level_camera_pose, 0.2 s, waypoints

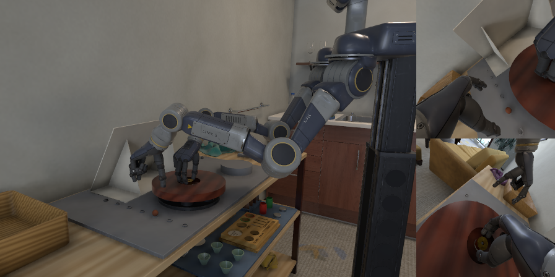R -67 368 1056, 0 100 1, -58 1 -81, 36, tips 15 21 124, 24 72 125, 6 72 126, -10 40 65, -22 39 59. L -178 318 894, 0 100 0, 85 0 -53, 92, tips 15 7 124, 24 -101 126, 6 -101 125, -10 -40 66, -22 -39 60. Base. Camera 455, 0 20 98, 100 -1 0
R483592514500600501442501419036t500500500i500500500m500500500r500500500l500500500 L455580473500600500585500447092t500500500i500500500m500500500r500500500l500500500 B500500500

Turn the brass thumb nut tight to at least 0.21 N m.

R483592514500600500473500404027t500505500i500497500m500495500r500501501 L455580473500600500585500447094r500499500l501500499 B500499500
